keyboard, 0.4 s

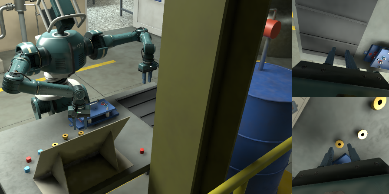R -289 984 1348, 1 100 -1, -99 0 -16, 44. L 57 873 1704, -1 100 0, -78 0 -63, 30. Base. Camera 1041, 3 50 87, 100 -6 0

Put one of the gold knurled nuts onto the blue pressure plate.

R> d2 f24 s1 j1
